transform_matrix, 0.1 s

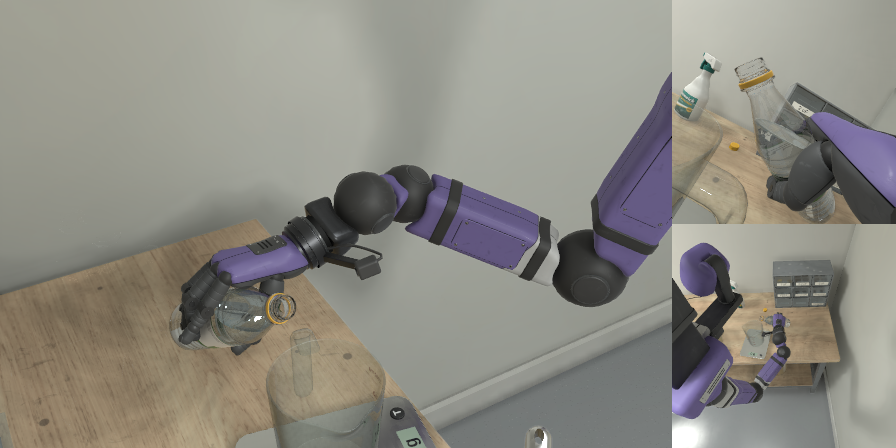R 572 59 146, 46 36 -81, 80 23 55, 44, tips 16 22 121, 21 89 123, 4 73 123, -13 79 119, -27 82 106. Base. Camera 480 723 739, -5 -83 -56, -100 8 -2
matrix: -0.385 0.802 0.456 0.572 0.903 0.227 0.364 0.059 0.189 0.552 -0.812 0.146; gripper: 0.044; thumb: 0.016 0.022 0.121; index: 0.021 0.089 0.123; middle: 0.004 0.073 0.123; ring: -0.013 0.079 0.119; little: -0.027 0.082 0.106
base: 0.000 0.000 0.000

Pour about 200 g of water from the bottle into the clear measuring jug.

matrix: -0.388 0.802 0.455 0.573 0.903 0.230 0.363 0.058 0.187 0.551 -0.813 0.148; gripper: 0.029; thumb: 0.016 0.042 0.116; index: 0.021 0.085 0.124; middle: 0.004 0.064 0.121; ring: -0.013 0.078 0.119
